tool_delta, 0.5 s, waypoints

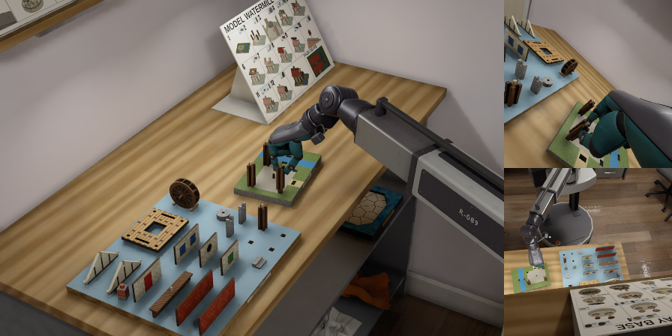R 57 1015 1506, -6 100 0, -92 -6 38, 0, tips 16 38 121, 16 64 122, 7 32 71, -8 28 65, -17 31 57. Base. Camera 1954, -1 56 83, 100 2 0

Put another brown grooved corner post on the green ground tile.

R500500509500500500501t502515493i502484496m500500500r500500499l500500501 B500500500
